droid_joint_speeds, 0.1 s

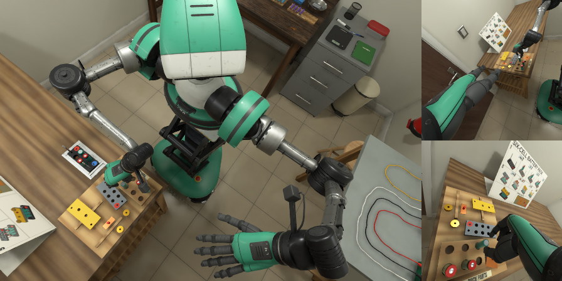R joints 94 21 -95 113 -126 105 -61, 440 -12 946, 0 0 -100, 87 -50 0, 13, tips 15 27 125, 15 67 126, 6 43 74, -10 41 66, -21 39 60. L joints 51 96 -6 101 125 -99 -12, 342 387 1222, -17 -9 -98, -79 61 8, 49, tips 69 -87 87, 34 -146 93, 6 -157 98, -23 -147 95, -49 -123 82. Torso joints 260. Base. Camera 439 268 1798, -39 -15 -91, -62 77 14

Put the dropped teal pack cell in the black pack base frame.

[0.06, -0.04, -0.26, -0.04, 0.00, -0.20, 0.14, 0.86, 0.000, 0.000, 0.000, 0.000, 0.000, 0.000, 0.000, 0.000, 0.000, 0.000, 0.000, 0.000, 0.000, 0.000, 0.000, 0.09, 0.06, -0.15, 0.02, 0.04, 0.06, -0.03, 0.49, 0.000, 0.000, 0.000, 0.000, 0.000, 0.000, 0.000, 0.000, 0.000, 0.000, 0.000, 0.000, 0.000, 0.000, 0.000, 0.008, 0.000, 0.000, 0.00]
